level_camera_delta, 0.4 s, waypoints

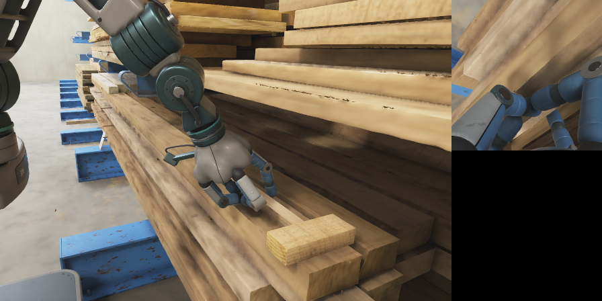R 44 276 541, 42 88 21, 79 -47 40, 24, tips 0 14 142, 20 0 125, 0 57 164, -20 0 125. Camera 938, 1 30 95, 100 -2 0

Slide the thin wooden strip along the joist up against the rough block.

R500499500500500500523t500499501i500500500m500522497r500500500
